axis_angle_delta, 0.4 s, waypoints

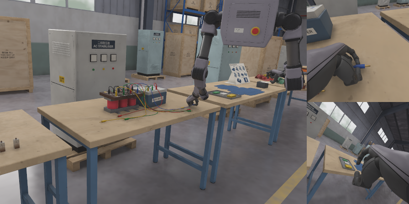R 510 -172 284, 42 43 -80, 61 51 60, 10, tips 15 29 108, 22 64 110, 5 43 75, -11 40 66, -27 38 59. L 362 366 12, 45 -19 -87, -18 -98 12, 0, tips 15 -34 108, 22 -55 109, 5 -44 63, -12 -42 56, -28 -39 52. Base. Camera -1606 -156 552, 88 40 -26, 43 -90 7

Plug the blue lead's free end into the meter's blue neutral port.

right position: -0.1 0.0 0.0; rotation: -0.37 -0.61 0.71 0.8; gripper: 1.1; thumb: 0.0 0.0 0.0; index: -0.1 0.0 0.0; middle: 0.0 0.0 0.1; ring: 0.0 0.0 0.0; little: 0.0 0.0 0.0
left position: -0.4 0.9 4.0; gripper: 0.0; thumb: 0.2 -0.5 -0.2; index: 0.0 0.6 -0.3; middle: 0.0 -0.1 -0.1; ring: 0.0 0.0 0.0; little: 0.0 -0.1 -0.1
base: 0.0 0.0 0.0
